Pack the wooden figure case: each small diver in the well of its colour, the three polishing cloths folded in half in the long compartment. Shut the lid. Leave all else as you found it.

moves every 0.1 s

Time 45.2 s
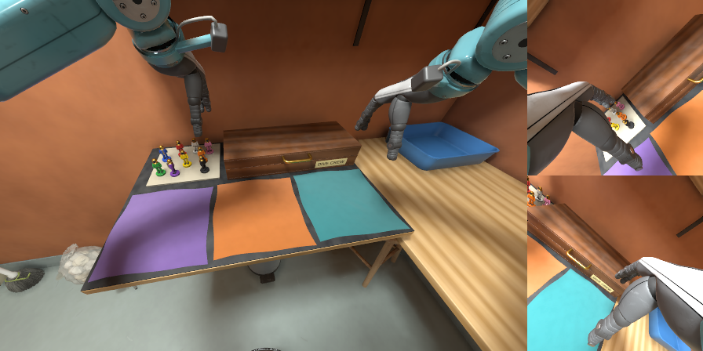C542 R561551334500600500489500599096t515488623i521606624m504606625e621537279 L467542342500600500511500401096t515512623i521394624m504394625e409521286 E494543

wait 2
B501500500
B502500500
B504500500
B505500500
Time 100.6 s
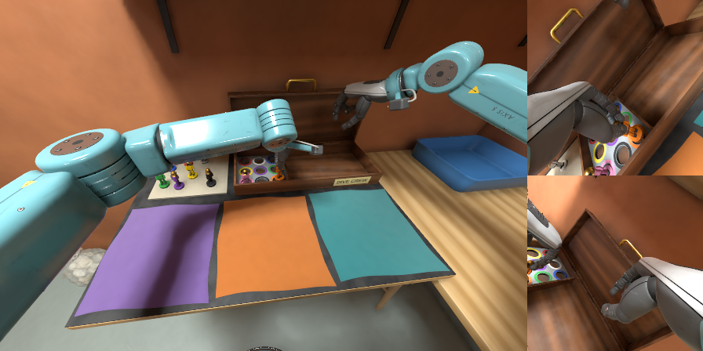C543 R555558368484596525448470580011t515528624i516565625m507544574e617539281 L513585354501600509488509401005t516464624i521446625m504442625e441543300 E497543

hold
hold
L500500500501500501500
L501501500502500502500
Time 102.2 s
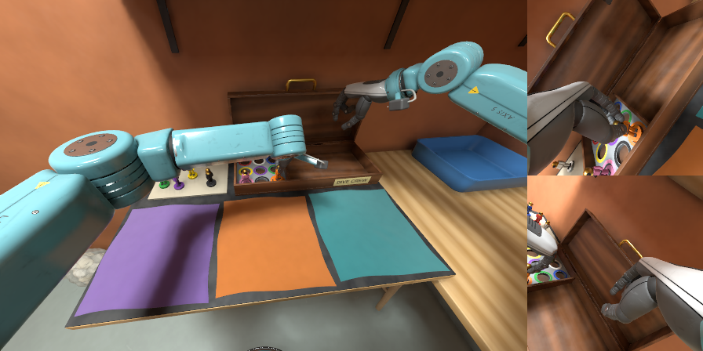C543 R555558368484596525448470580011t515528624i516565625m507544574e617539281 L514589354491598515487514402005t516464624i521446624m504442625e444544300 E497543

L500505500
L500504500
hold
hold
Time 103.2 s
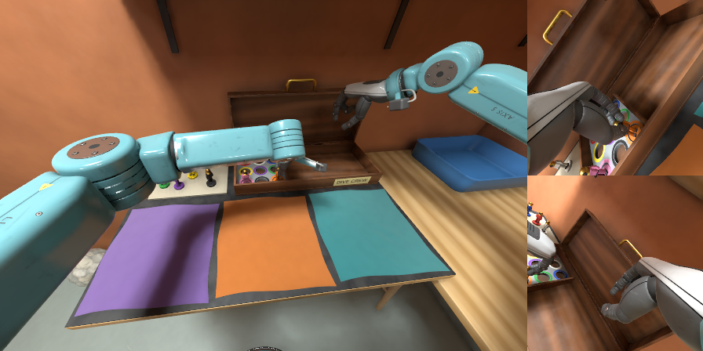C543 R555558368484596525448470580011t515528624i516565625m507544574e617539281 L514590354491598515487514402009t516466624i522444625m504440625e444545300 E497543

Lt500503500i500497500m500497500
Lt500507500i500490500m500493500
hold
Li500492500
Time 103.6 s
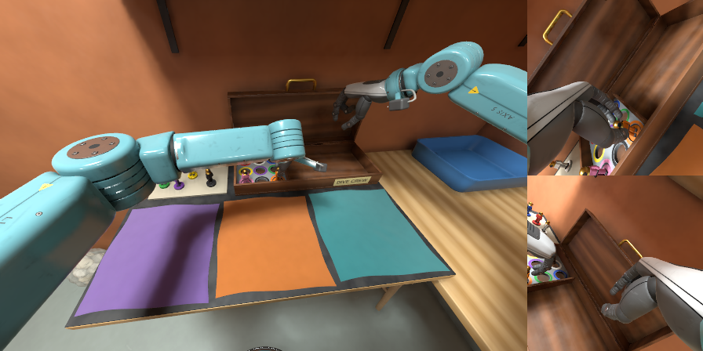C543 R555558368484596525448470580011t515528624i516565625m507544574e617539281 L514590354491598515487514402023t516473624i522435625m504434625e444545300 E497543

Lm500498500
Lt499501501i500498501
hold
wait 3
L500494500
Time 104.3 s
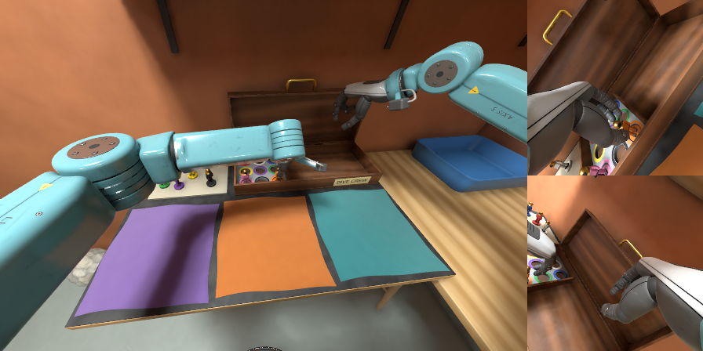C543 R555558368484596525448470580011t515528624i516565625m507544574e617539281 L514590354491598515487514402027t515474625i522432626m504432625e444545300 E497543

L499487500
L496479500499500498500
L489476500497500496500e485487500
L476479500495500494500e471490499
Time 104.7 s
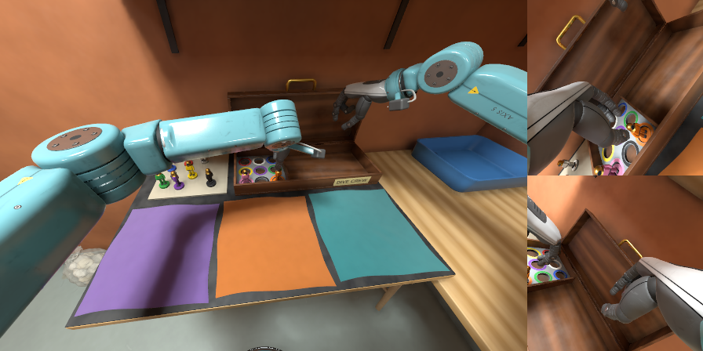C543 R555558368484596525448470580011t515528624i516565625m507544574e617539281 L511582354495599513487512402027t515474625i522432626m504432625e441541300 E497543

L465487500495500492500e458497497
L459495499
L458499499498500498500
L459500498
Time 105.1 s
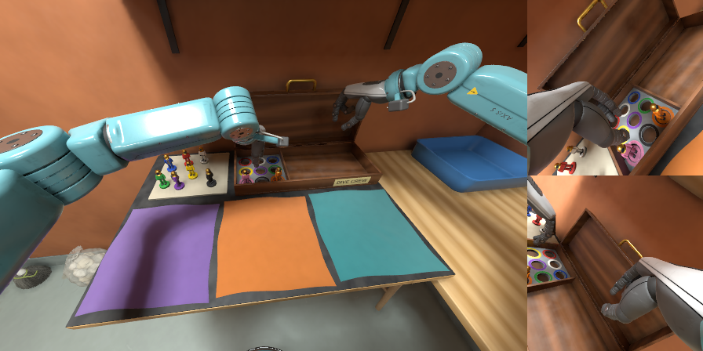C543 R555558368484596525448470580011t515528624i516565625m507544574e617539281 L494580353501600509488509401027t515474625i522432626m504432625e424541298 E497543

L458500498
L457500499e463499487
L457500499
L458500499
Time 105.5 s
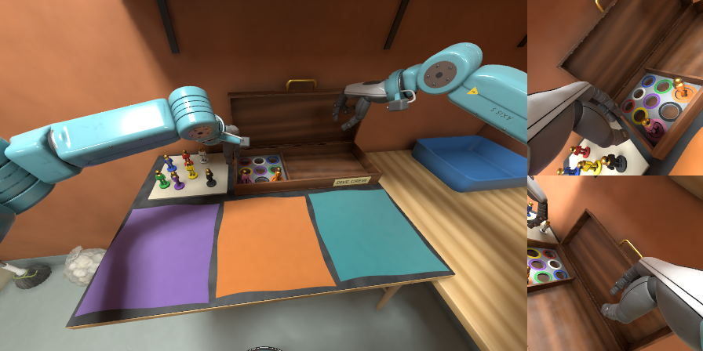C543 R555558368484596525448470580011t515528624i516565625m507544574e617539281 L478579353501600509488509401027t515474625i522432626m504432625e409542293 E497543

L459501498500500500500
L462505499
L467510499
L476510499
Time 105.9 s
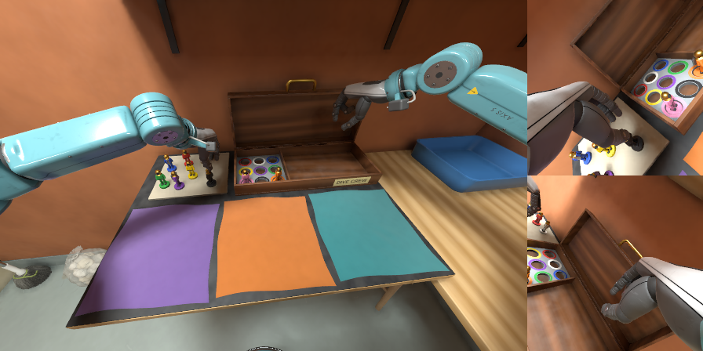C543 R555558368484596525448470580011t515528624i516565625m507544574e617539281 L461582352501600509488509401027t515474625i522432626m504432625e396544286 E497543

L484507499
L492504500
hold
hold
hold
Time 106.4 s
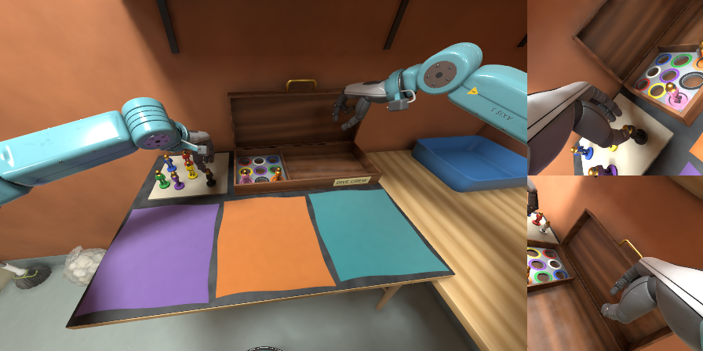C543 R555558368484596525448470580011t515528624i516565625m507544574e617539281 L458584352501600509488509401027t515474625i522432626m504432625e393545283 E497543

L500502500
L500504500e498498499
L500508500
L500509500
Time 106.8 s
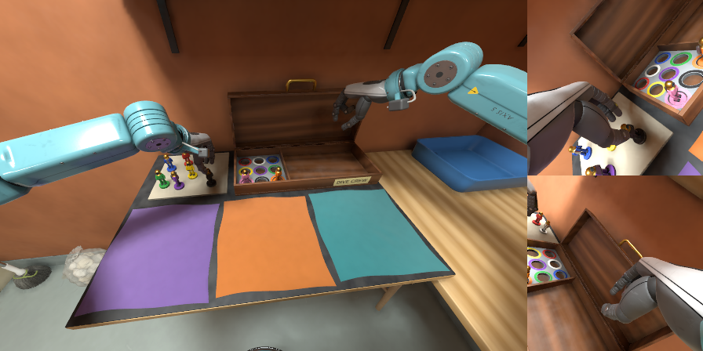C543 R555558368484596525448470580011t515528624i516565625m507544574e617539281 L458585352501600509488509401027t515474625i522432626m504432625e393545283 E497543

L500512500
L500511500
L500508500
L500506500
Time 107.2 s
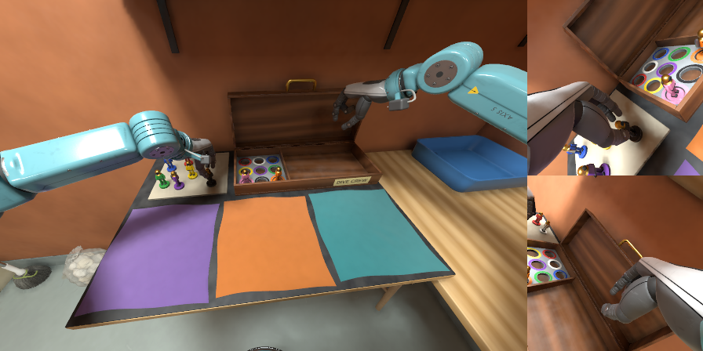C543 R555558368484596525448470580011t515528624i516565625m507544574e617539281 L458589352501600509488509401027t515474625i522432626m504432625e393547283 E497543

hold
hold
hold
Lt500493500i500506500m500505500
hold
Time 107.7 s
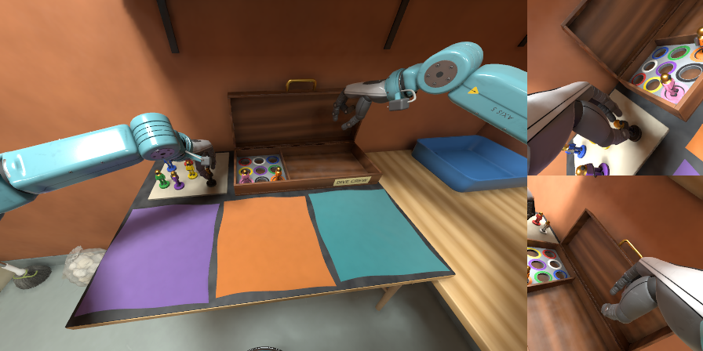C543 R555558368484596525448470580011t515528624i516565625m507544574e617539281 L458590352501600509488509401021t515471625i522435626m504434625e393547283 E497543

Lt500493500i500506500m500505500
Lt500494500i499506500m500505500
Lt500494500i500506500m500505500
Lt500494499i500507499m500505500
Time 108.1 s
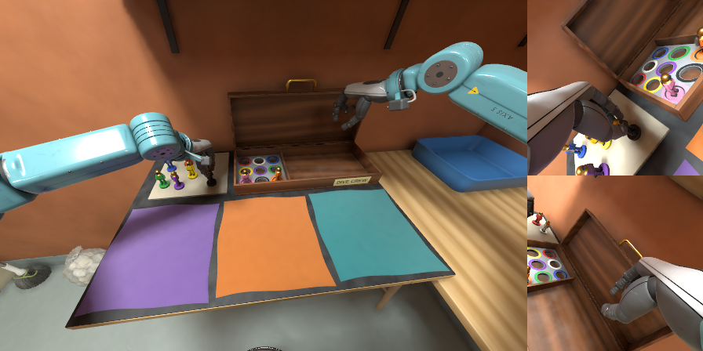C543 R555558368484596525448470580011t515528624i516565625m507544574e617539281 L458590352501600509488509401010t515466625i521441626m504440626e393547283 E497543

Lt500496499i500503499m500500499
Lt501492497i499505498m500501499
Lt501488496i499506497m500502498
Lt501488496i499508497
Lt501494498i500505498
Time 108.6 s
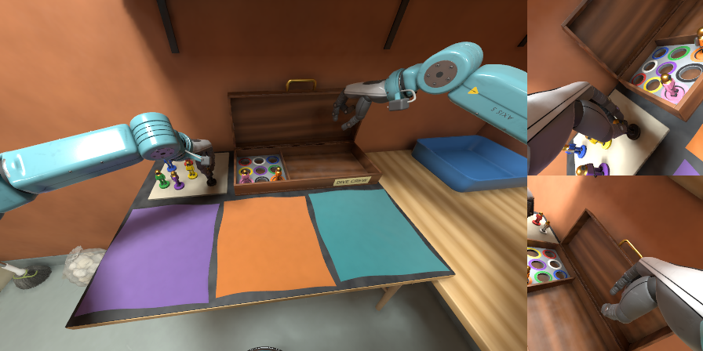C543 R555558368484596525448470580011t515528624i516565625m507544574e617539281 L458590352501600509488509401007t515463624i521442625m504440625e393547283 E497543

Lt501494498
hold
hold
L500495500
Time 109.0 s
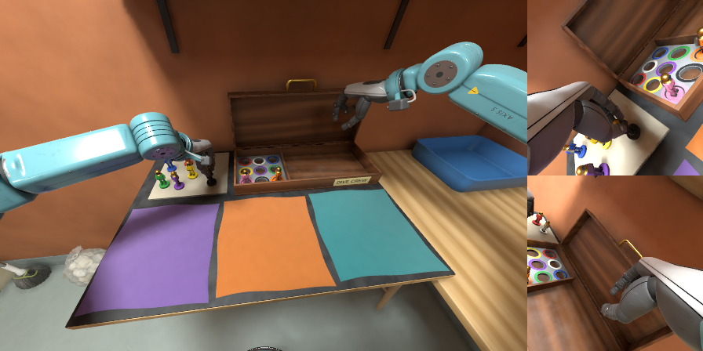C543 R555558368484596525448470580011t515528624i516565625m507544574e617539281 L458590352501600509488509401008t515464624i522442625m504440625e393547283 E497543

L501488500
L501478500
L502471500
L506465500
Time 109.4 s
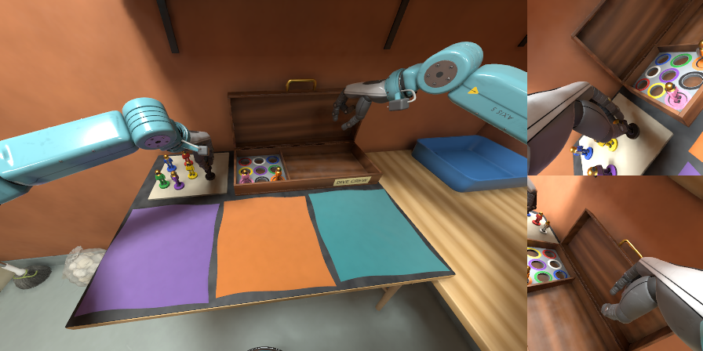C543 R555558368484596525448470580011t515528624i516565625m507544574e617539281 L458584352501600509488509401007t515464624i522442625m504440625e394544283 E497543

L512465500500500501500e511479508
L524473500502500503500
L534482500504500505500
L539491500504500506500
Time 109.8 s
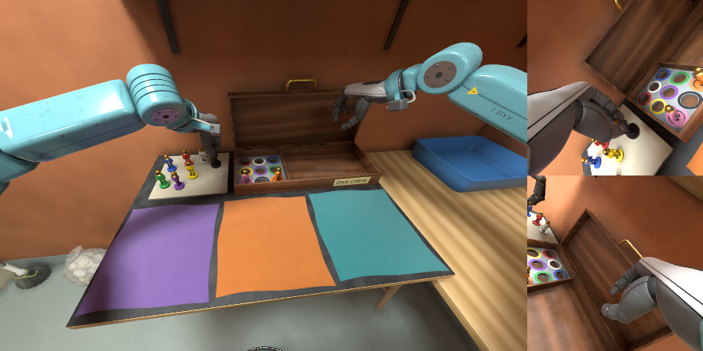C543 R555558368484596525448470580011t515528624i516565625m507544574e617539281 L468571352497599511487511401007t515464624i522442625m504440625e401537289 E497543

L540494500504500506500
L541498500502500504500
L541500500501500502500e537494514
L540504500e534496511
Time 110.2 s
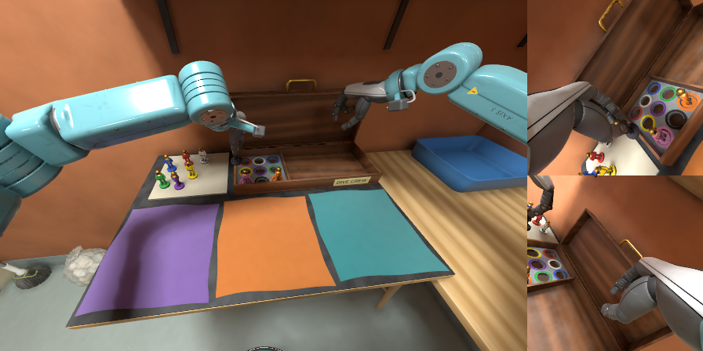C543 R555558368484596525448471580011t515528624i516565625m507544574e617539281 L484569352491599514487513402007t515464624i522442625m504440625e417535296 E497543

L539507500
L534515501
L528522501
L518528500
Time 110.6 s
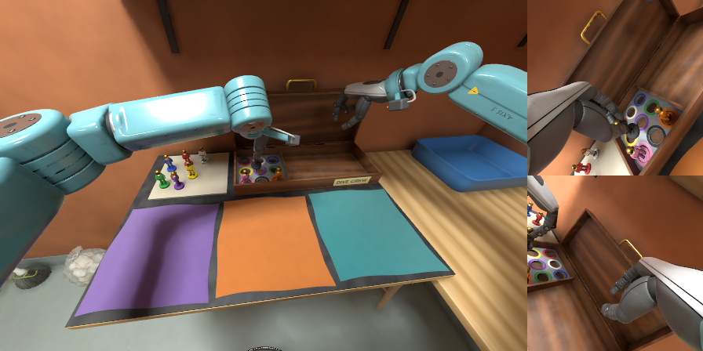C543 R555558368484596525448470580011t515528624i516565625m507544574e617539281 L498575353491599515487513402007t515464624i522442625m504440625e429537299 E497543

L509530500
L502525500
L500518500
hold
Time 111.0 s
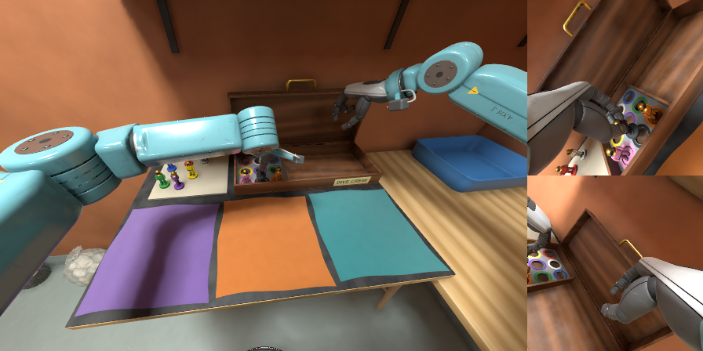C543 R555558368484596525448470580011t515528624i516565625m507544574e617539281 L501585352491599515487514402007t515464624i522442625m504440625e431543299 E497543

L500502500
L499500500
hold
hold
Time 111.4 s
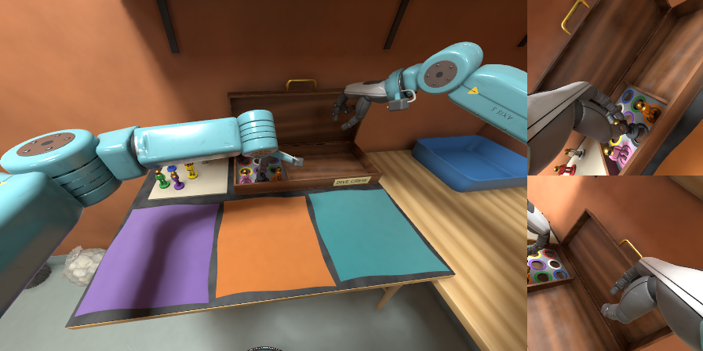C543 R555558368484596525448470580011t515528624i516565625m507544574e617539281 L501586352491598515486514402007t515464624i522442625m504440625e431543299 E497543

L500500500499500499500
L500500501498500498500
L499500501497500497500
L498501500496500497500e495498499
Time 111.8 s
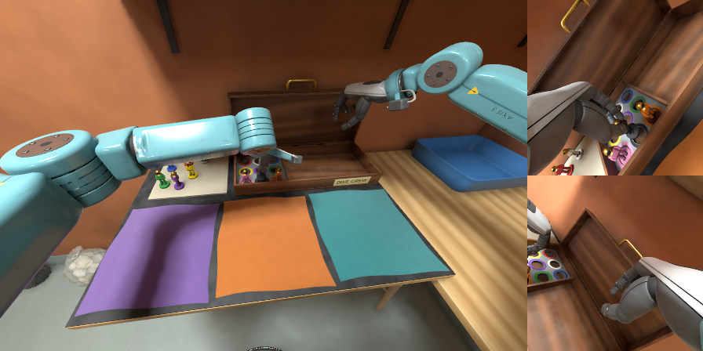C543 R555558368484596525448470580011t515528624i516565625m507544574e617539281 L501586353494599512487512402007t515464624i522442625m504440625e430543299 E497543

L498501500495500497500
L499500500495500496500
L499501501495500496500
L499501501496500496500
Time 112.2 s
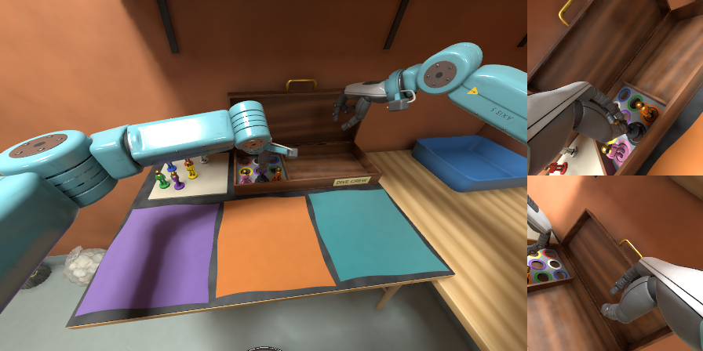C543 R555558368484596525448470580011t515528624i516565625m507544574e617539281 L500586353499600505487505401007t515464624i522442625m504440625e429543299 E497543

L499501500496500497500
L499501500497500498500
L499502500
L499503500
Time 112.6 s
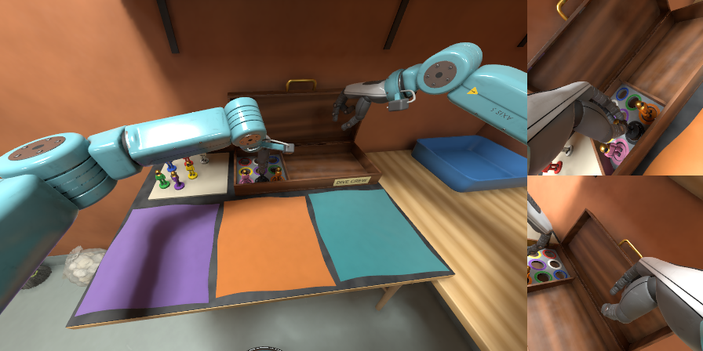C543 R555558368484596525448470580011t515528624i516565625m507544574e617539281 L500587352502600501487501401007t515464624i522442625m504440625e428544299 E497543

L500504500
L500505500
L500505500
L500505500
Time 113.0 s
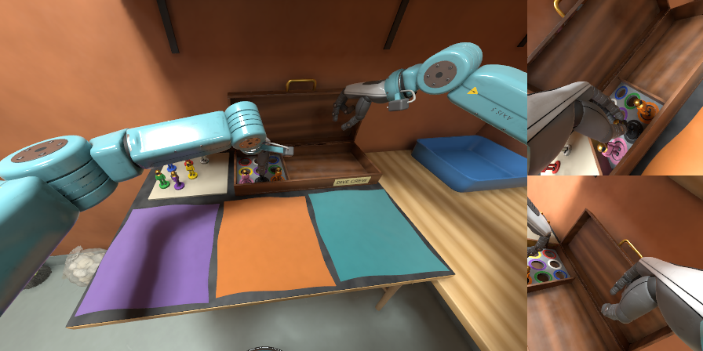C543 R555558368484596525448470580011t515528624i516565625m507544574e617539281 L500589352502600501487502401007t515464624i522442625m504440625e428545299 E497543

L500505500
L500504500
hold
hold
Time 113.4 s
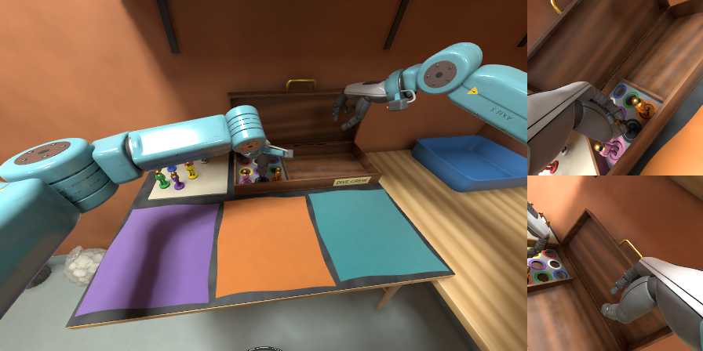C543 R555558368484596525448470580011t515528624i516565625m507544574e617539281 L500590352502600501487502401007t515464624i522442625m504440625e428546299 E497543

Lt501495499i499504499
Lt500498500i500501500m500501500
Lt500501500i500499500m500499500
L500501500t500501500i500499500m500498500
Lt500502500i500498500m500498500
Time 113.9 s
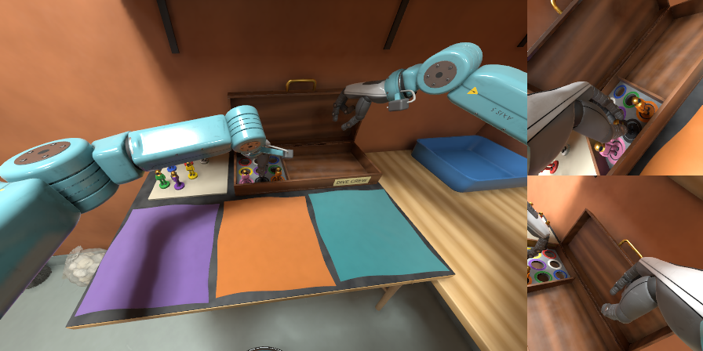C543 R555558368484596525448470580011t515528624i516565625m507544574e617539281 L500590352502600501487502401010t515465624i522441625m504439625e428546299 E497543

Lt500503500i500497500m500497500
Lt500508500i500493500m500494500
Lt500511500i500491500m500493500
Lt500508500m500496500
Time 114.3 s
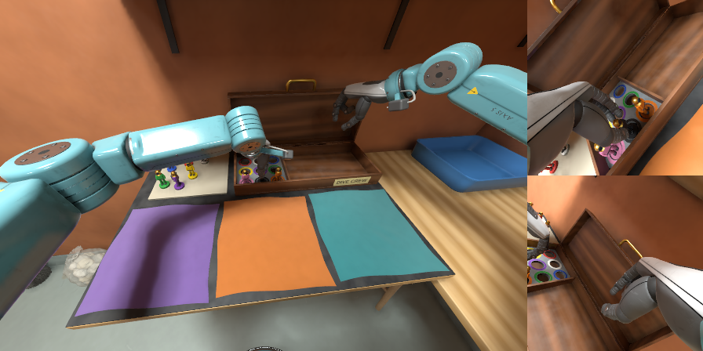C543 R555558368484596525448470580011t515528624i516565625m507544574e617539281 L500591352502600501487502401022t515471625i522435625m504433625e428546299 E497543

Lt500504500
Li500499500
hold
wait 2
L500493500
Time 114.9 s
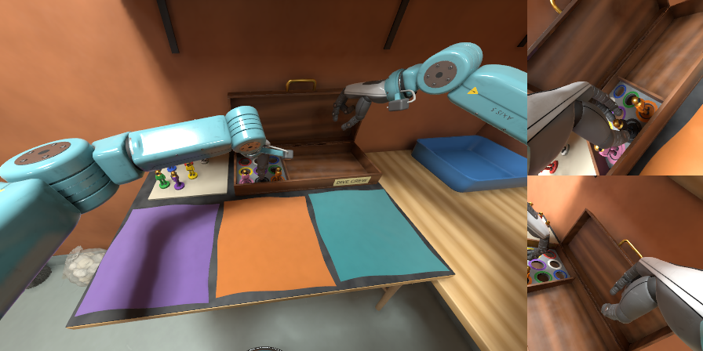C543 R555558368484596525448470580011t515528624i516565625m507544574e617539281 L500590352502600501487502401029t515475625i522431625m504432625e428546299 E497543

L499486500
L494477501503500500500
L487474501505500501500
L477479502505500501500e480488496
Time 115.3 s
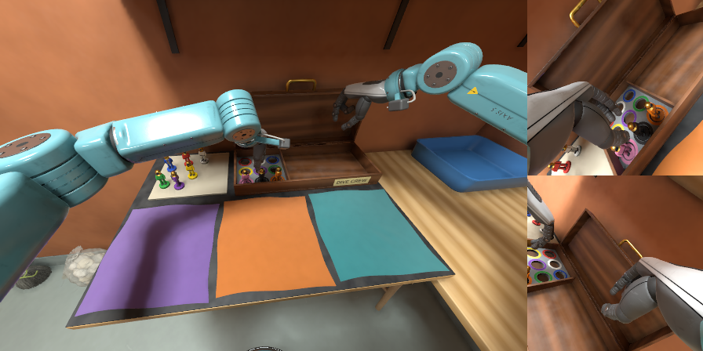C543 R555558368484596525448470580011t515528624i516565625m507544574e617539281 L496581353501600506487506401029t515475625i522431625m504432625e425543298 E497543

L468489504504500501500e472493493
L462496505e467498490
L461499506e469501489
L462500506e471502488
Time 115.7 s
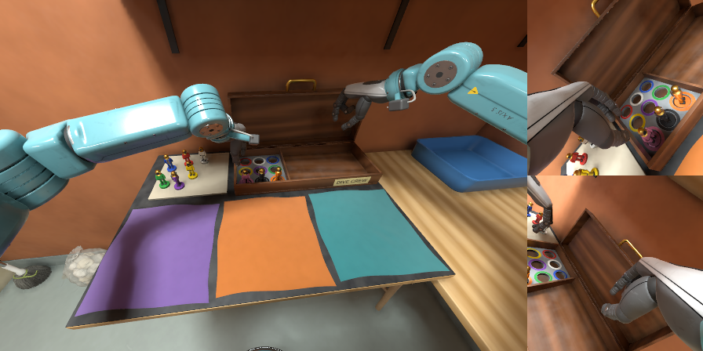C543 R555558368484596525448470580011t515528624i516565625m507544574e617539281 L481579355501600509487509401029t515475625i522431625m504432625e413541295 E497543

L463500506e473502488
L462500505e473501487
L462500505e474501486
L461499506e476501485
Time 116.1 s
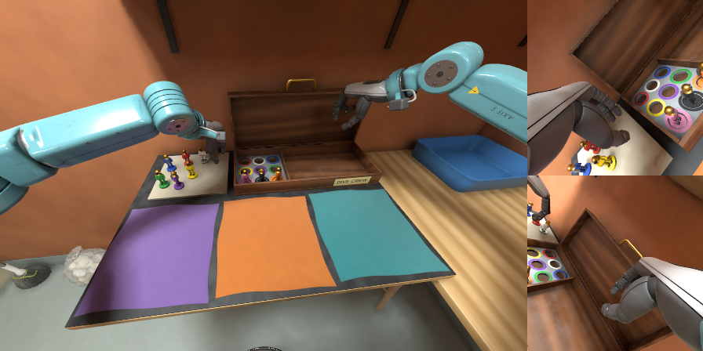C543 R555558368484596525448470580011t515528624i516565625m507544574e617539281 L465579357501600509487509401029t515475625i522431625m504432625e402541289 E497543

L462500506e478501485
L462500506e479501485
L462501506e480501485
L463504506
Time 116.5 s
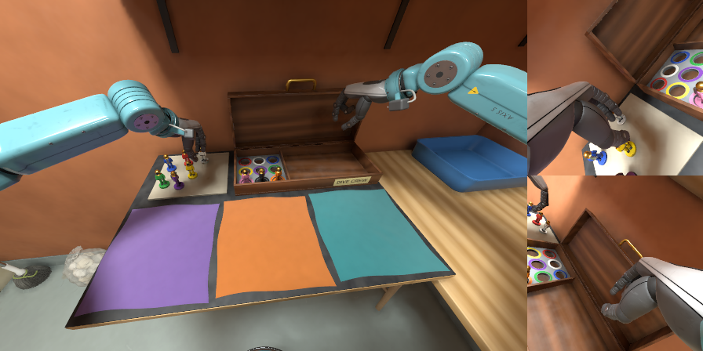C543 R555558368484596525448470580011t515528624i516565625m507544574e617539281 L449579360501600509487509401029t515475625i522431625m504432625e393542283 E497543

L467508505
L476512503
L486513502
L494513501
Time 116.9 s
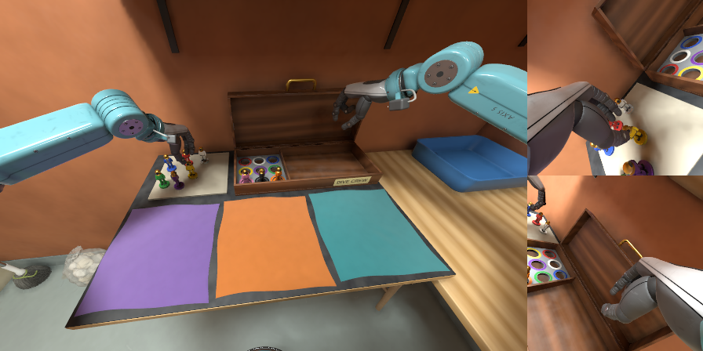C543 R555558368484596525448470580011t515528624i516565625m507544574e617539281 L440584361501600509487509401029t515475625i522431625m504432625e388544279 E497543

L498513500
L500511500
L501509500
L501508500
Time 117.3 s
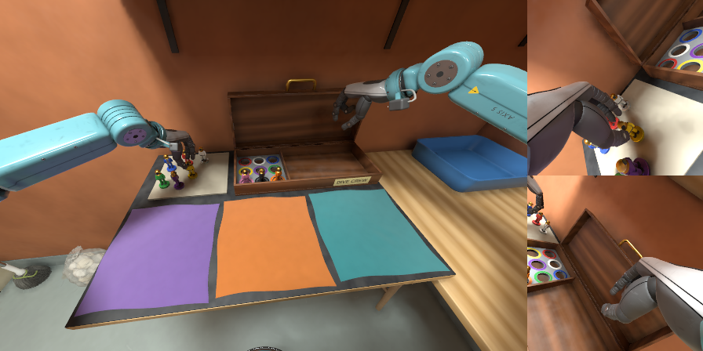C543 R555558368484596525448470580011t515528624i516565625m507544574e617539281 L440588361501600509487509401029t515475625i522431625m504432625e388546278 E497543

L501507500
L500504500
L500502500
hold
hold
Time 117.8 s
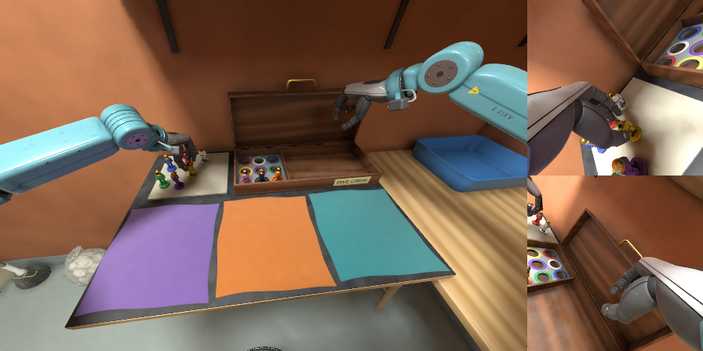C543 R555558368484596525448470580011t515528624i516565625m507544574e617539281 L440590361501600509487509401029t515475625i522431625m504432625e388547278 E497543

L500500500
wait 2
Lt500494500i500505500m500504500
hold
Li500505500m500504500
Lt500495500i500505500m500504500
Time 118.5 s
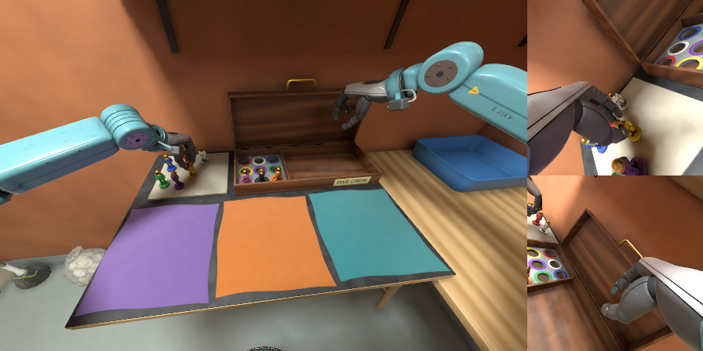C543 R555558368484596525448470580011t515528624i516565625m507544574e617539281 L440590361501600509487509401019t515470625i522436625m504436625e388547278 E497543

Lt500495500i500505500m500504500
Lt500495500i500506500m500504500
Lt500495500i500506500m500504500
Lt500497500i499506500m500504500
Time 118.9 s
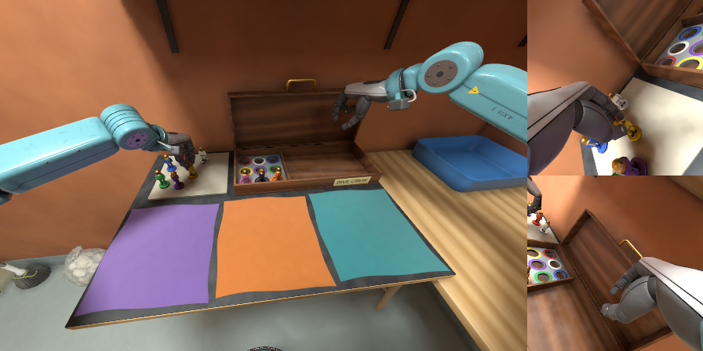C543 R555558368484596525448470580011t515528624i516565625m507544574e617539281 L440590361501600509487509401010t515466625i522442626m504440625e388547278 E497543

Lt501497499i499502499m500500499
Lt501492497i499504498m500501499
Lt501488496i500505497m500502499
Lt501491497
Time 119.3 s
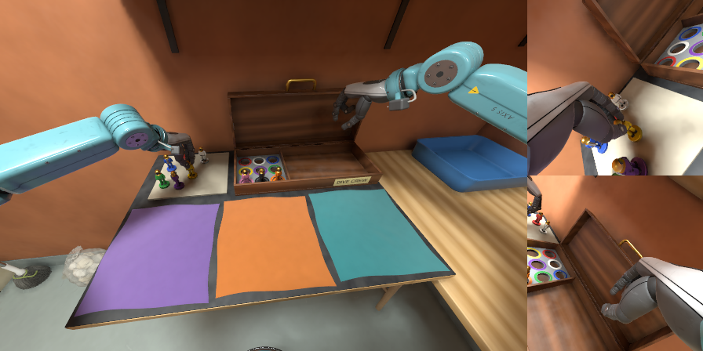C543 R555558368484596525448470580011t515528624i516565625m507544574e617539281 L440590361501600509487509401008t515464624i521442625m504439625e388547278 E497543

Lt501494498i500505498
hold
hold
hold
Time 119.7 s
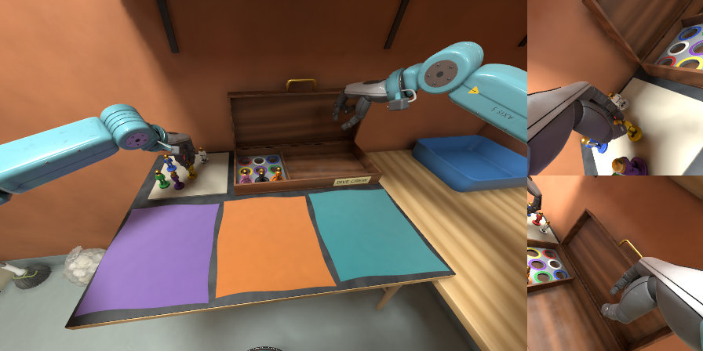C543 R555558368484596525448470580011t515528624i516565625m507544574e617539281 L440590361501600509487509401008t515464624i522442625m504440625e388547278 E497543

L500495500
L500489500
L500479500
L501472500e501485501
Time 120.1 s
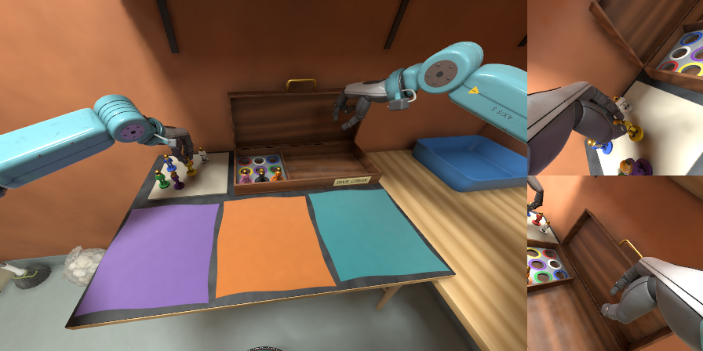C543 R555558368484596525448470580011t515528624i516565625m507544574e617539281 L440584361501600509487509401007t515464624i522442625m504441625e388546278 E497543

L505467500
L510466501
L520473502
L529481503
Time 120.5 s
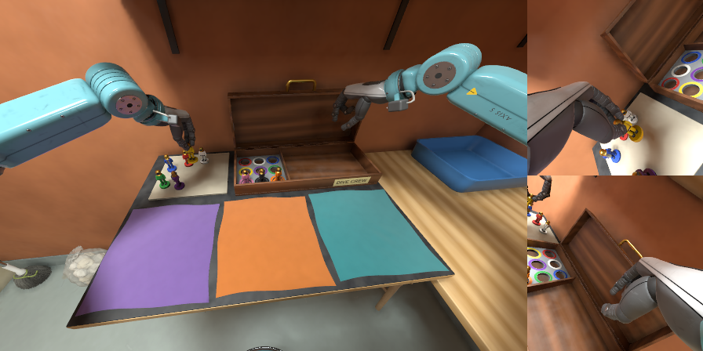C543 R555558368484596525448471580011t515528624i516565625m507544574e617539281 L446572362501600509487509401007t515464624i522442625m504441625e391540281 E497543

L534489502
L536492503
L537496503e524493516
L538498503
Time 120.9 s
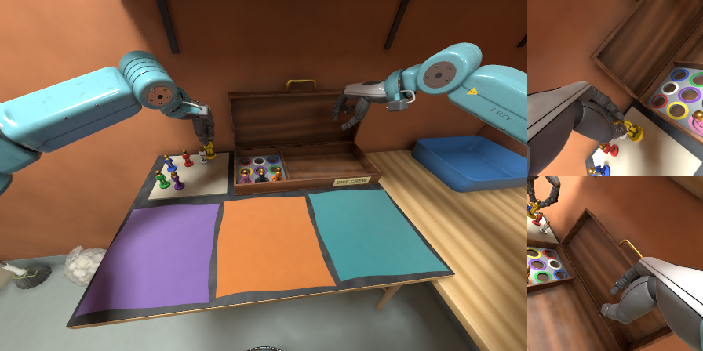C543 R555558368484596525448471580011t515528624i516565625m507544574e617539281 L461569363501600508487509401007t515464624i522442625m504441625e400537288 E497543

L537501503
L537503503
L537505503
L536508503
